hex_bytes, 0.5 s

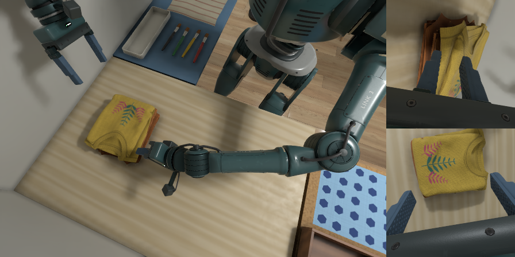R -270 423 347, 28 88 -38, -27 -30 -91, 101. L -145 595 157, -77 58 25, -55 -81 18, 26. Base. Camera 684, 1 93 38, 100 -1 0

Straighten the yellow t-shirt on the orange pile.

80080080080080080014E7F98B1931800800800C2D800800800
